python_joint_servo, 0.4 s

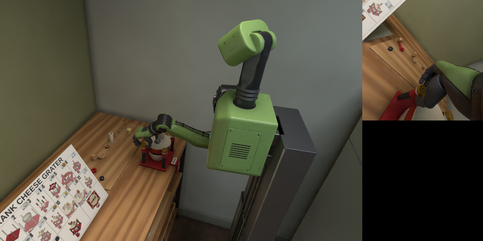R joints -5 22 125 -84 11, 437 -294 997, 0 -26 -97, 99 -12 3, 34, tips 15 22 124, 24 71 125, 6 71 125, -10 40 66. Torso joints 853. Base. Camera 172 700 1849, 7 -83 -56, -99 -14 9
arm.servo_j([-0.089, 0.383, 2.184, -1.460, 0.198])
arm.gripper.move(0.034)
arm.move_thumb(0.015, 0.022, 0.124)
arm.move_index(0.024, 0.071, 0.125)
arm.move_middle(0.006, 0.071, 0.125)
arm.move_ring(-0.010, 0.040, 0.066)
torso.move(0.853)
base.move(0.000, 0.000, 0.000)

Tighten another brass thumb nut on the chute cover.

arm.servo_j([-0.089, 0.383, 2.185, -1.461, 0.199])
arm.gripper.move(0.023)
arm.move_thumb(0.015, 0.026, 0.124)
arm.move_index(0.024, 0.064, 0.125)
arm.move_middle(0.006, 0.064, 0.125)
